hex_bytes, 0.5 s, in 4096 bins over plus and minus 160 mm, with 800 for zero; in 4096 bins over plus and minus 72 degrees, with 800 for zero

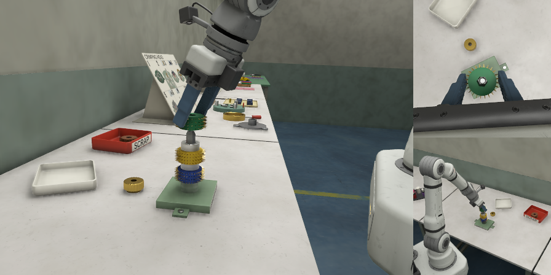R -24 101 534, -38 90 21, 49 0 87, 52. Camera 254, 1 25 97, 100 -4 0

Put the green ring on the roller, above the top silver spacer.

77A7FE91F8008008008EF
